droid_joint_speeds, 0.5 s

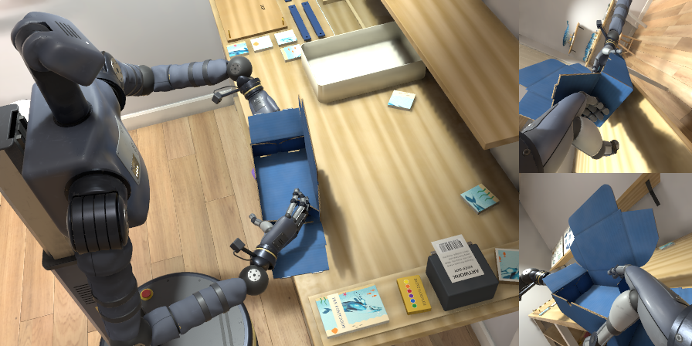R joints -10 13 -17 99 114 -36 -37, 419 -3 852, 4 98 -18, 93 3 36, 96, tips 17 -23 117, 21 114 120, 4 115 120, -12 123 113, -30 115 94. L joints 9 48 -14 106 91 -63 -84, 478 228 861, 42 -20 -89, 4 98 -21, 50, tips 15 -12 124, 21 -79 126, 3 -76 125, -12 -78 122, -27 -84 109. Torso joints 701. Base. Camera 350 -924 2030, 3 66 -75, 97 -19 -13

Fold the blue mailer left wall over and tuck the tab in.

[-0.01, 0.00, 0.00, 0.01, 0.00, 0.00, -0.01, 0.00, -0.007, 0.008, 0.001, 0.000, -0.017, 0.006, 0.000, -0.006, 0.002, 0.020, 0.047, -0.015, 0.001, -0.010, 0.008, -0.03, 0.01, 0.03, 0.01, 0.03, 0.01, -0.01, 0.23, 0.000, 0.000, 0.000, -0.001, -0.003, -0.003, 0.003, -0.008, -0.002, -0.002, -0.006, -0.001, 0.000, 0.000, 0.000, 0.000, 0.000, 0.000, 0.000]
